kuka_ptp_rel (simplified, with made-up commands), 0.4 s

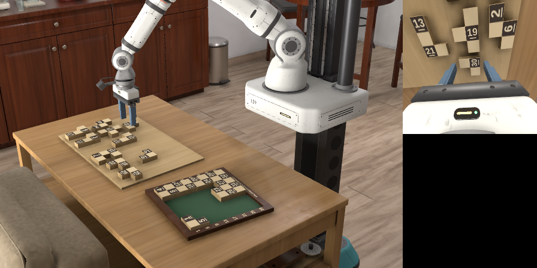R joints 33 47 98 0 35 -31, 529 -309 50, 0 0 -100, -4 -100 0, 64. Torso joints 562. Base. Camera 1389 1277 835, -54 -72 -43, -80 60 -2

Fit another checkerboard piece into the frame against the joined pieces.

PTP_REL {A1 0.03, A2 1.36, A3 -0.23, A4 -0.01, A5 -1.10, A6 0.45}
